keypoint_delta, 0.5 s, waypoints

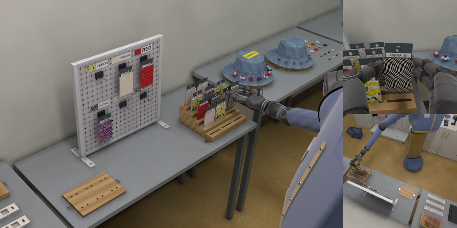R 395 1138 1934, -68 6 73, 74 12 67, 73, tips 0 -52 177, 15 42 178, -15 43 178. Base. Camera 2076, 3 56 83, 100 -5 0

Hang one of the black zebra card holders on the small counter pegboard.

R445459477510499507488496489t500504500i500497500m500496499 B500500500
